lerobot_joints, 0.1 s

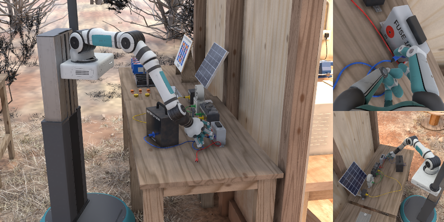R joints 27 78 67 72 46 -24, 739 -159 39, 51 50 -70, 54 -82 -20, 46, tips 0 32 90, 33 -11 147, 20 28 146, -16 22 108, 18 6 106. Torso joints 872. Base. Camera 886 -2178 897, -16 93 -33, 99 17 -1
{"j1.pos": 27.5, "j2.pos": 78.2, "j3.pos": 66.6, "j4.pos": 72.3, "j5.pos": 45.8, "j6.pos": -24.3, "grip.pos": 29, "thumb_x.pos": 0.0, "thumb_y.pos": 31.7, "thumb_z.pos": 90.3, "index_x.pos": 32.9, "index_y.pos": -11.1, "index_z.pos": 146.6, "middle_x.pos": 20.3, "middle_y.pos": 28.2, "middle_z.pos": 146.4, "ring_x.pos": -16.1, "ring_y.pos": 21.7, "ring_z.pos": 107.9, "little_x.pos": 18.2, "little_y.pos": 5.7, "little_z.pos": 106.2, "t1.pos": 872.0, "forward.pos": 0.0, "left.pos": 0.0, "turn_left.pos": 0.0}

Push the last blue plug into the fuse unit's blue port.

{"j1.pos": 27.6, "j2.pos": 78.6, "j3.pos": 67.0, "j4.pos": 73.7, "j5.pos": 45.8, "j6.pos": -26.1, "grip.pos": 28, "thumb_x.pos": 0.0, "thumb_y.pos": 27.9, "thumb_z.pos": 100.7, "index_x.pos": 33.0, "index_y.pos": -11.1, "index_z.pos": 146.5, "middle_x.pos": 20.5, "middle_y.pos": 27.6, "middle_z.pos": 146.6, "ring_x.pos": -16.1, "ring_y.pos": 21.8, "ring_z.pos": 107.9, "little_x.pos": 23.4, "little_y.pos": 7.9, "little_z.pos": 91.2, "t1.pos": 872.1, "forward.pos": 0.0, "left.pos": 0.0, "turn_left.pos": 0.0}
